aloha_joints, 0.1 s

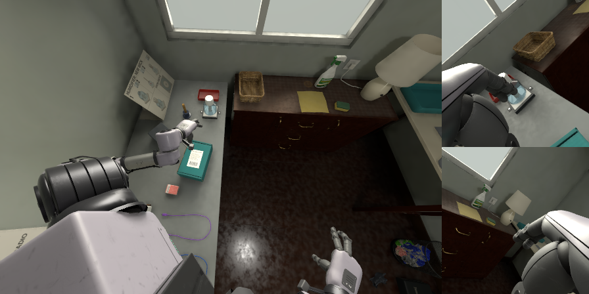R joints -23 16 141 15 -53 2, 410 -265 348, 43 10 -90, 88 19 44, 96, tips 15 -12 123, 26 105 124, 5 107 126, -11 40 66, -27 37 60. L joints -39 40 133 -11 -63 68, 327 413 277, 14 4 -99, -85 -50 -15, 96, tips 15 12 123, 26 -105 124, 5 -106 125, -11 -40 67, -27 -38 59. Torso joints 679. Base. Camera 198 46 949, 26 31 -91, 77 -64 0
[-0.683, 0.695, 2.319, -0.185, -1.095, 1.192, 1.00, 0.015, 0.012, 0.123, 0.026, -0.105, 0.124, 0.005, -0.106, 0.125, -0.011, -0.040, 0.067, -0.027, -0.038, 0.059, -0.396, 0.287, 2.456, 0.261, -0.926, 0.043, 1.00, 0.015, -0.012, 0.123, 0.026, 0.105, 0.124, 0.005, 0.107, 0.126, -0.011, 0.040, 0.066, -0.027, 0.037, 0.060, 0.679, 0.000, 0.000, 0.000]

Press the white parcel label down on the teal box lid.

[-0.834, 0.973, 2.299, -0.220, -1.061, 1.555, 1.00, 0.015, 0.011, 0.123, 0.026, -0.105, 0.125, 0.005, -0.105, 0.125, -0.011, -0.041, 0.066, -0.027, -0.038, 0.059, -0.393, 0.274, 2.456, 0.258, -0.931, 0.032, 1.00, 0.015, -0.013, 0.123, 0.026, 0.105, 0.125, 0.005, 0.107, 0.126, -0.012, 0.040, 0.066, -0.027, 0.037, 0.059, 0.679, 0.000, 0.000, 0.000]
